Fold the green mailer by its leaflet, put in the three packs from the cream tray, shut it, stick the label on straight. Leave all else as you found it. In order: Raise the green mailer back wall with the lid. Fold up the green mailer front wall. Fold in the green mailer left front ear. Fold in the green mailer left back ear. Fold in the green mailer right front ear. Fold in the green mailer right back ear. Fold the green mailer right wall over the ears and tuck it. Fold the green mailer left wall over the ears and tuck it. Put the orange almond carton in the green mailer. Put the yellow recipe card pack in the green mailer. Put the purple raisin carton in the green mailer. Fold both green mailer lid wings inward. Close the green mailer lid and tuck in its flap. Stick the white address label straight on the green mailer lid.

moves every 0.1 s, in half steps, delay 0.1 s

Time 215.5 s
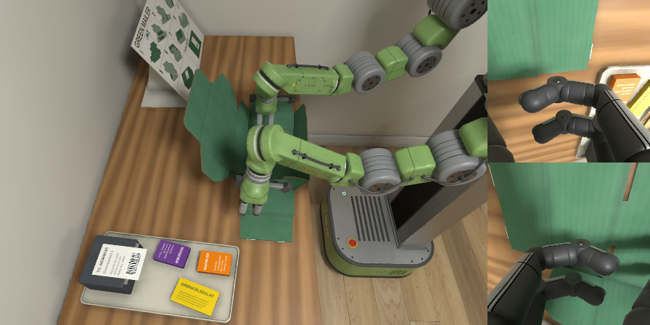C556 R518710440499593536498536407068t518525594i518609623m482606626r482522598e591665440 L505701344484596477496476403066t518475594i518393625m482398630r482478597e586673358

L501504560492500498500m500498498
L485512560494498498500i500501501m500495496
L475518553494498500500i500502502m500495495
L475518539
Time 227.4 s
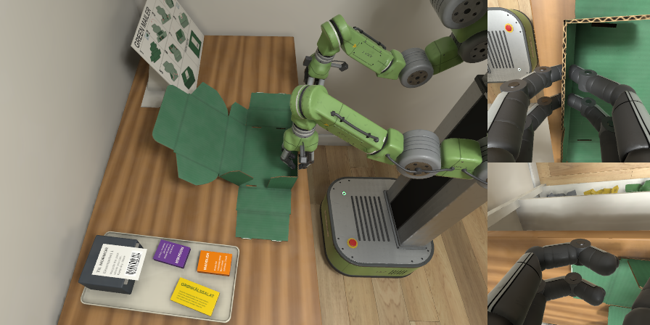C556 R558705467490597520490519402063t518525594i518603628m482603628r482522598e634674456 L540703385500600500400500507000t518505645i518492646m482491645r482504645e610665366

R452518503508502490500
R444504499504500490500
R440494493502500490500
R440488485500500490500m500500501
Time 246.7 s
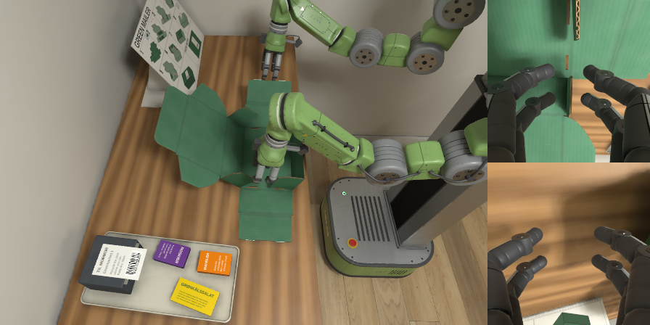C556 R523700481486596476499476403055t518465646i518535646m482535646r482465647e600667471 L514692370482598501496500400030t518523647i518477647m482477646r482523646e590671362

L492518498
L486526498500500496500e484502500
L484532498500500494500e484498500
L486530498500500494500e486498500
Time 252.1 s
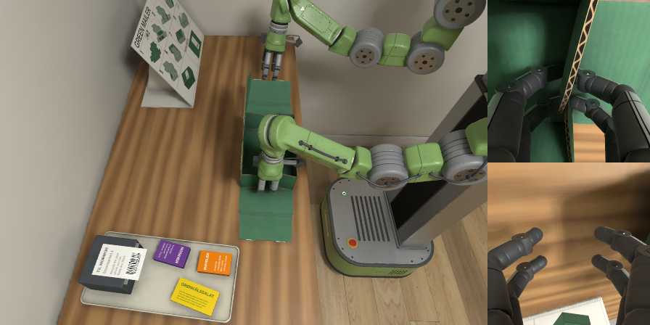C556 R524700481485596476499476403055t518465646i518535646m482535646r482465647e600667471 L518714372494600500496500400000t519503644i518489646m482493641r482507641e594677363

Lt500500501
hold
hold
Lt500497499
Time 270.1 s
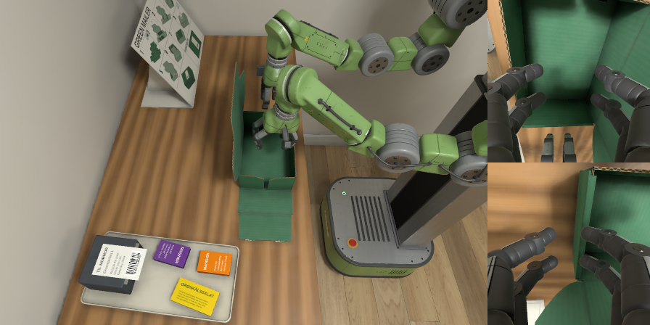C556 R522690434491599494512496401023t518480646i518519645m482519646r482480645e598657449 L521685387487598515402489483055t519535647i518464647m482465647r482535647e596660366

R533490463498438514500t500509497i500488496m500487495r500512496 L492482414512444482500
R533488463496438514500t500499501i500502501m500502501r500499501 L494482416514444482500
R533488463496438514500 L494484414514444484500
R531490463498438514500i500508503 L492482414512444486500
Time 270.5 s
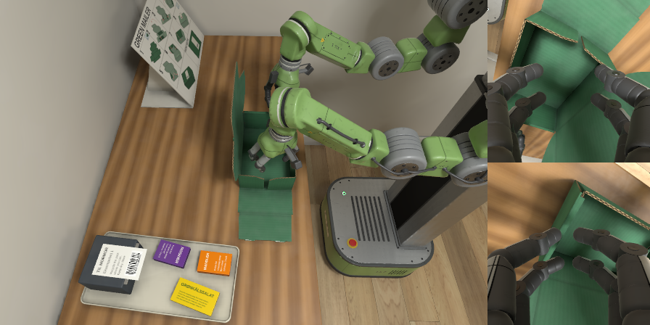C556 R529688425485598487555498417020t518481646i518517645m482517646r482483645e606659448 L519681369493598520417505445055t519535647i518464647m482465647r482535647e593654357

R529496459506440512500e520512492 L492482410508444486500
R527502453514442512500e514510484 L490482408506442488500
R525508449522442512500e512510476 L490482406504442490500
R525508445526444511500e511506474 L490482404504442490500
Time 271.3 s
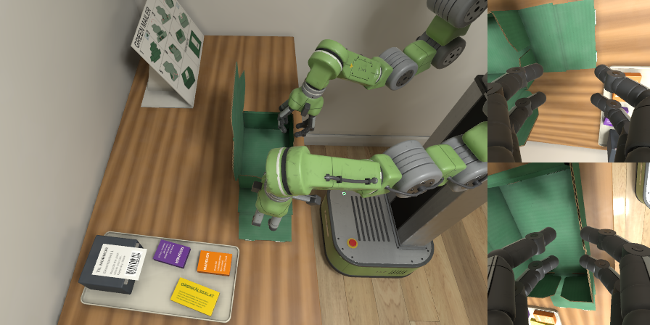C556 R538690405476597500596524486025t518479647i518521647m482520647r482479646e614663440 L515674331491597523485521403055t519535647i518464647m482465647r482535647e588643340

R510502486508482504500 L497492474500482498500
hold
L504498502498500500500
hold
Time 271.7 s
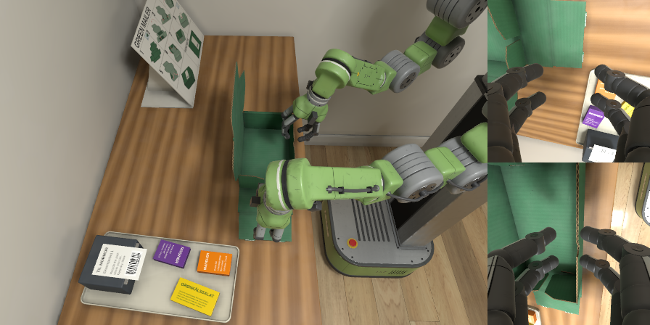C556 R539690403474597501596526495025t518479647i518521647m482520647r482479646e615663439 L514673328491597522493521403055t519535647i518464647m482465647r482535647e587642338

hold
L502498502
hold
R504498502 L502498504
R506496504 L502496506
hold
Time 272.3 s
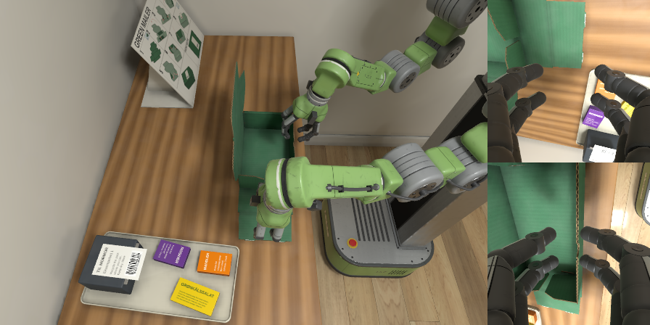C556 R539690403474597501596526495025t518479647i518521647m482520647r482479646e615663439 L514673328491597521493521402055t519535647i518464647m482465647r482535647e587642338

hold
hold
R502508502500500498500
R502516502500500496500
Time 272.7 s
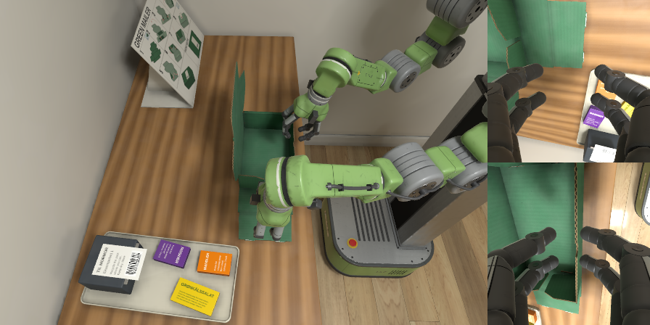C556 R540691403475597501597525495025t518479647i518521647m482520647r482479646e615663439 L514673328491597521493521402055t519535647i518464647m482465647r482535647e587642338

R502528502500500494500
R500536502500498492500
R502542502498498490500
R502538502498498492500
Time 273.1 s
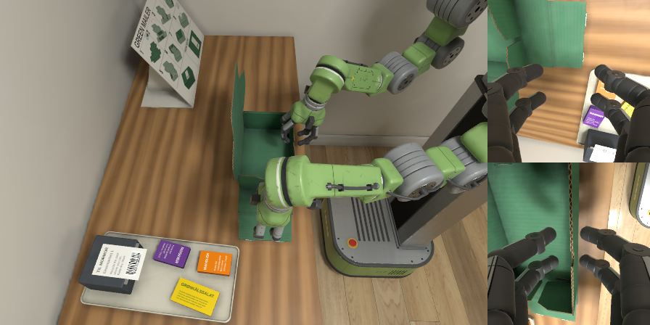C556 R540698403481598501598519496025t518479647i518521647m482520647r482479646e614665439 L514673328491597521493521402055t519535647i518464647m482465647r482535647e587642338

R502530502500500494500
R502520504500500494500
R502510502
hold
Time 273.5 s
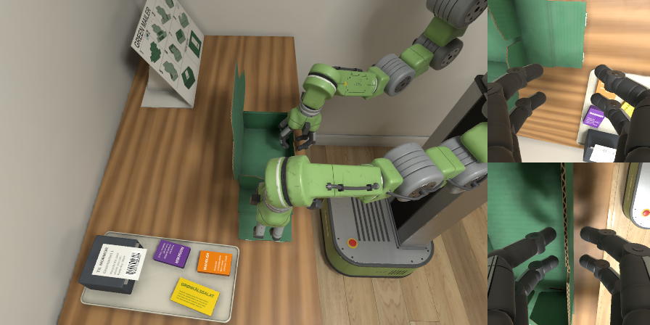C556 R540703403485599501599515496025t518479647i518521647m482520647r482479646e613667439 L514673328491597521493521402055t519535647i518464647m482465647r482535647e587642338

hold
hold
Rt500505500i500495500m500495500r500504500
hold
Rt500505500i500495500m500495500r500505500
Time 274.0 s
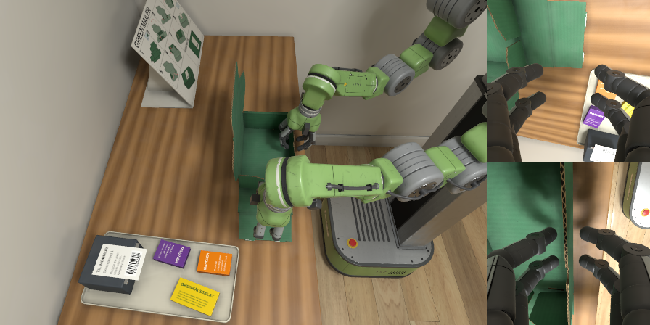C556 R540703403485599500599515496019t518483647i518518647m482517647r482482646e613667439 L514673328491597521493521402055t519535647i518464647m482465647r482535647e587642338

Rt500505500i500495500m500495500r500505500
Rt500505500i500495500m500495500r500505500
Rt500505500i500495500m500495500r500505500
Rt500505500i500495500m500495500r500505500
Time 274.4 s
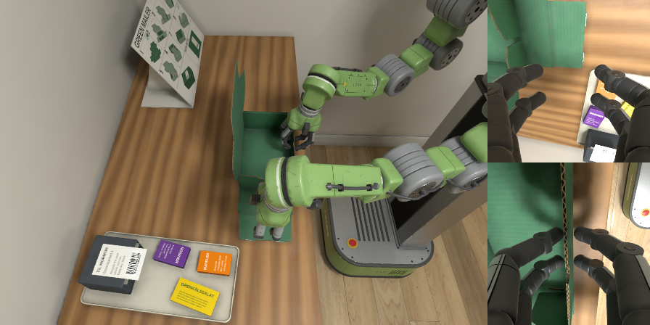C556 R540703403485599500599515496007t518489647i518512647m482512647r482487646e613667439 L514673328491597521493521402055t519535647i518464647m482465647r482535647e587642338

Rt500505500i500495500m500495500r500505500
Rt500505500i500495500m500494500r500505500
Rt500502500i500495500m500495500r500505500
Rt500502499i500498499m500497499r500501499
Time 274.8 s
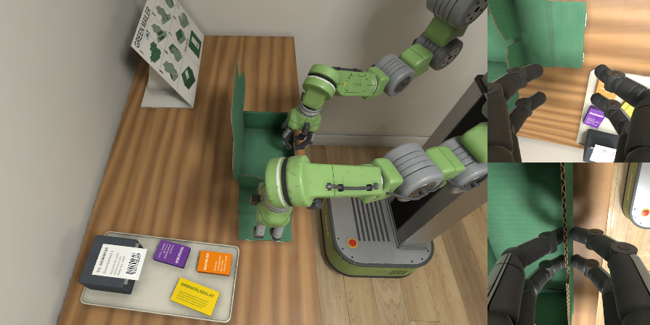C556 R540703403485599500599516496000t518492647i518508648m482508648r482492647e613667439 L514673328491597521493521402055t519535647i518464647m482465647r482535647e587642338

Rt500511494i500485492m500485492r500514493
Rt500520489i500473484m500473483r500526485
Rt500525485i500467478m500466477r500533478
Rr500532479
hold
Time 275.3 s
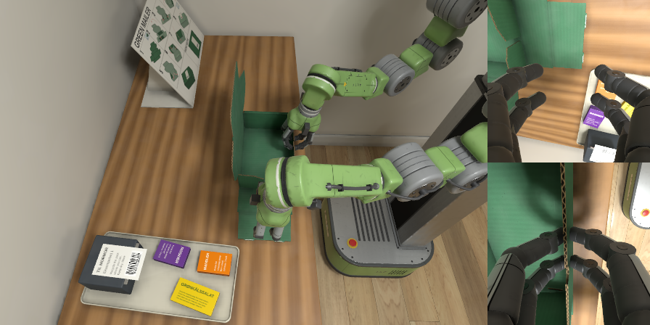C556 R540703403485599501599515496000t518494646i518507646m482506646r482493646e613667439 L514673328491597521493521402055t519535647i518464647m482465647r482535647e587642338

Rt500523486m500468479
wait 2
R502494506496500502500 L504506488506500500500
R502490508492500502500 L503514474512500500500e496498476
R502488512486500500500 L503518468516500500500e495494470
R502486516480500500500 L503518468516500500500e493494470
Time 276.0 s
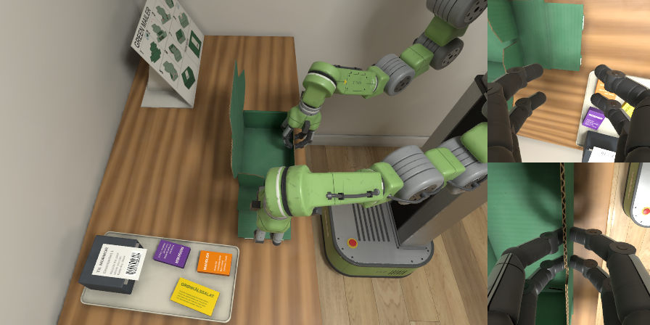C556 R540702404484599497599516495000t518494646i518507646m482506646r482493646e614667441 L514675325491596527492526404055t519535647i518464647m482465647r482535647e587642335

R502482520478500502500 L503518468516502500500e495496470
R502482520478500502500 L503516468514500502500
R502484520478500500500 L503516470514500502500
R504484520480500500500 L503518472514500500500
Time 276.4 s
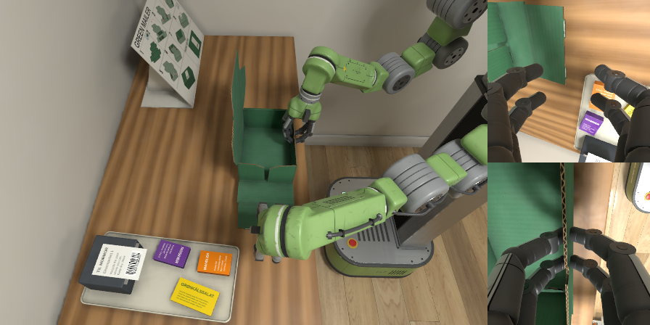C556 R540699407483597482599516493000t518494646i518507646m482506646r482493646e616670446 L514679318492592538492537408055t519535647i518464647m482465647r482535647e586641328

R504484520480500500500 L502512482510500500500
R502484518478500500500 L502508494504500500500
R502484520478500500500 L502504502
R502484518480500502500 L504504506502500500500
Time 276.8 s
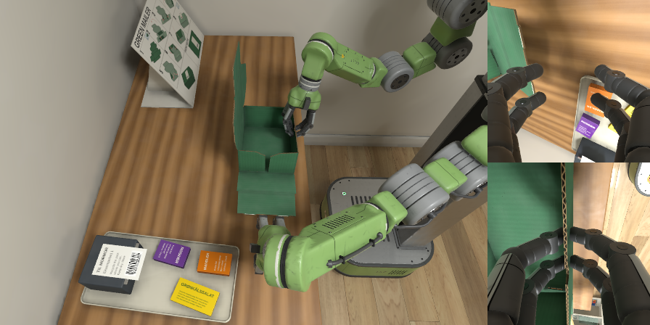C556 R540696410483593467598515491000t518494646i518507646m482506646r482493646e618672450 L514682314492590544492543410055t519535647i518464647m482465647r482535647e585642325

R502490512488500502500 L504506514504500502500
L502508520504500504500
R502498502 L502510524504502506500
L503510526504502506500
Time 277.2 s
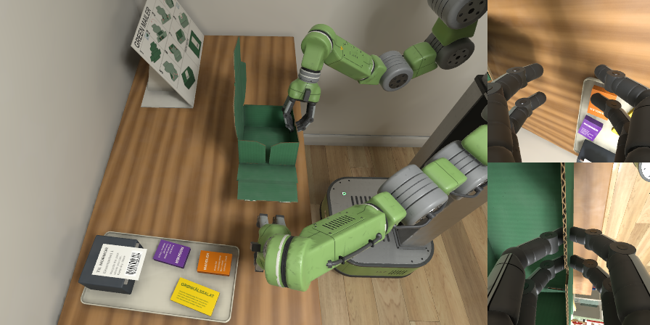C556 R540694412482590461598515490000t519494646i518507646m482506646r482493646e618673451 L514684317491588546491545411055t519535647i518464647m482465647r482535647e586646326

L503510532504500502500
R502498502498500500500 L505508536504500500500
L505508536
L505508536504500500500
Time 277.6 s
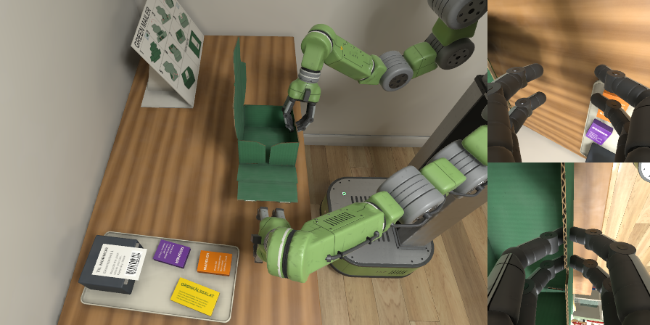C556 R540694412483590460598514490000t519494646i518507646m482506646r482493646e618673451 L515686324490587549490548413055t519535647i518464647m482465647r482535647e588650329

L503508536
R502500500502500500500 L503508534
R502504494508500500500 L503506526
R502508488514500500500 L502502516498500502500
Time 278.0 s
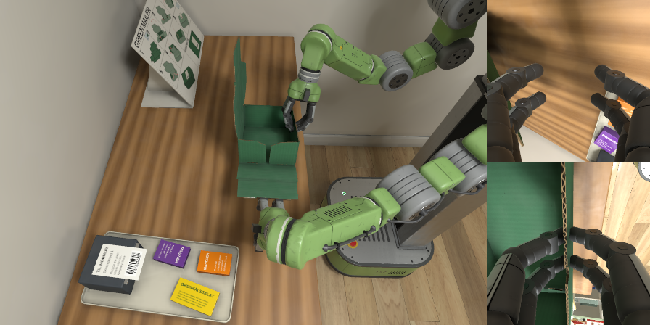C556 R540694412483591461598514490000t519494646i518507646m482506646r482493646e618673451 L515688331490586550490549413055t519535647i518465647m482465647r482535647e589654332

R502510484518500500500 L504500510496500502500
R502510482518500500500 L504502510494500500500
R502512482520500502500 L502506512494500500500
R502514482522500502500 L502510516492498500500m500499500
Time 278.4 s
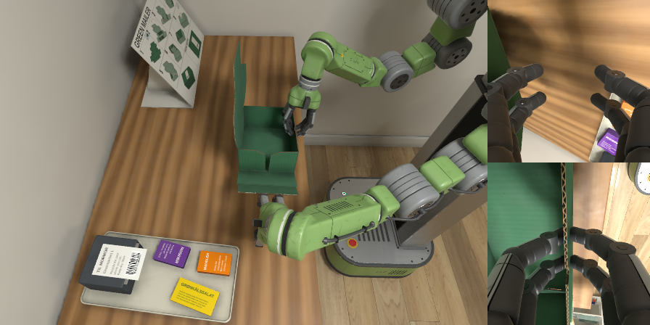C556 R540697409483595473599515492000t519494646i518507646m482506646r482493646e616671447 L515689332490587547490547412055t519535647i518465647m482465647r482535647e589655334

R500516482524500500500 L504514518490498500500
R500516482524500500500 L504514518488500500500
R502514486520500500500 L502510520490500502500
R502512490516500500500 L502504524490498502500
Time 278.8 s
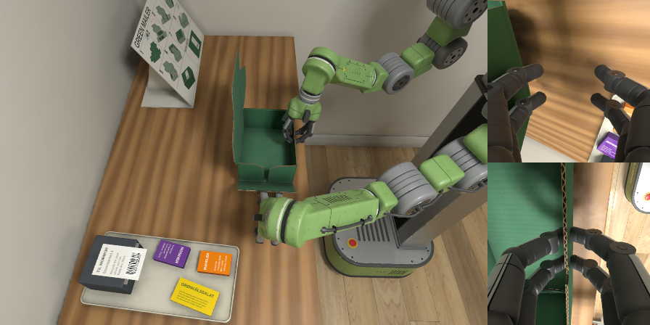C556 R540700405484598490599516494000t519494646i518507646m482506646r482493646e614668442 L515692336489590541491540409055t519535647i518465647m482465647r482535647e591658338

R502512492514500500500 L505502526490498500500
R502510492514500500500 L505500526490500500500
R502506496 L503494526494500498500
L503486528m500498500
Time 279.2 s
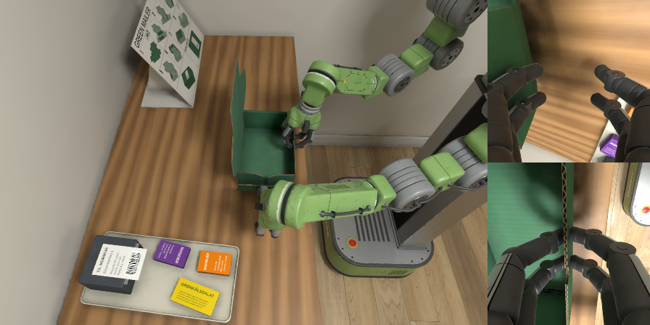C556 R540703403485599500599515496000t519494646i518507646m482506646r482493646e613667439 L515693340488593535491534406055t519535647i518465647m482465647r482535647e592660342

R502498502500500502500 L503478538502500496500
L505474550504500496500
L505474556508500496500
L505480558512502498500
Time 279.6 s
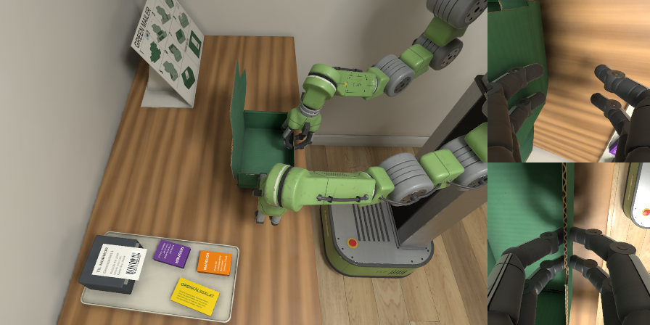C556 R540703403484599500599516496000t519494646i518507646m482506646r482493646e613667439 L516689349491593536492536407055t519535647i518465647m482464647r482535647e592658345

L503490558516502498500m500500499
L503502558516502500500m500501500
L503514554516502500500
L505524554514502500500i500499500e504528512
